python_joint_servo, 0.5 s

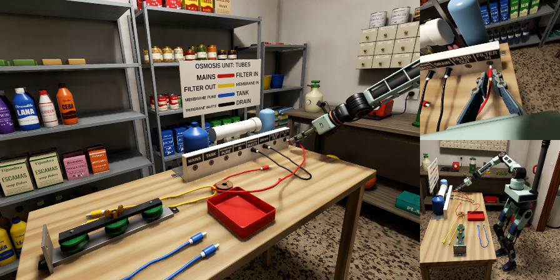R joints 94 75 53 98 38 1 66, 529 -440 64, 79 -8 -61, -10 -99 -1, 15. Torso joints 414. Camera 182 513 379, 64 -70 -30, -75 -66 -4
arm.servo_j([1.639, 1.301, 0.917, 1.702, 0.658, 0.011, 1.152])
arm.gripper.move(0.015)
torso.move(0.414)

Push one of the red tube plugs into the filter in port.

arm.servo_j([1.630, 1.302, 0.912, 1.693, 0.659, 0.018, 1.153])
arm.gripper.move(0.000)
